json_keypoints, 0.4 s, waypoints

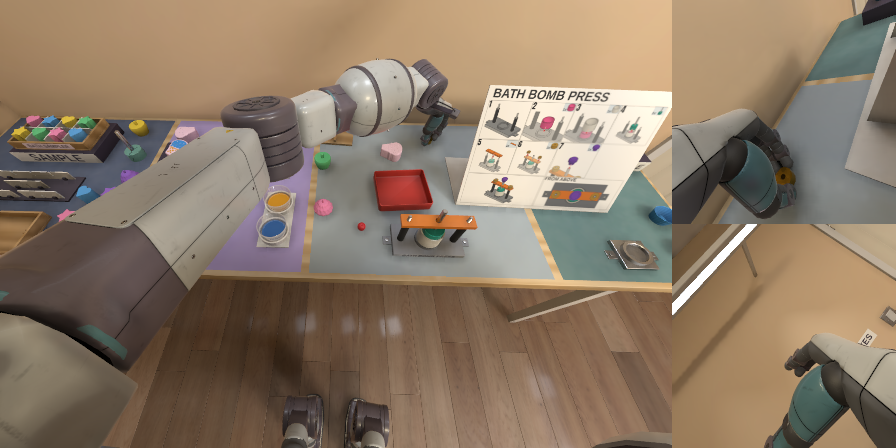R 528 -435 654, 63 78 5, 76 -62 20, 119, tips 21 -14 152, 30 130 154, 6 130 155. L 903 -253 20, 0 -1 -100, -80 61 0, 21, tips 22 -37 152, 33 -79 154, 9 -79 153. Base. Head 4 59. Camera 190 5 592, 52 4 -85, 8 -100 0
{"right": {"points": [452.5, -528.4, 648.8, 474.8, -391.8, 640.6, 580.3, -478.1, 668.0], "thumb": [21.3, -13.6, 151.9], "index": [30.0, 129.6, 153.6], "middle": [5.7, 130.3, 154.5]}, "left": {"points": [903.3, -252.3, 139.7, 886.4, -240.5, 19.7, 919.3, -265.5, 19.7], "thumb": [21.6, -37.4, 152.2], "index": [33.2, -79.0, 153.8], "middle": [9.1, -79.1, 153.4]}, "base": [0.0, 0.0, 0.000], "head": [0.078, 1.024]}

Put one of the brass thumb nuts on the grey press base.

{"right": {"points": [452.8, -528.4, 648.9, 475.2, -391.8, 640.7, 580.7, -478.2, 667.7]}, "left": {"points": [903.4, -252.0, 166.5, 893.4, -245.5, 46.5, 913.2, -260.6, 46.6], "thumb": [21.9, -48.9, 150.2], "index": [33.2, -73.0, 152.8], "middle": [8.5, -73.1, 152.6]}, "base": [-0.1, -0.1, 0.000]}
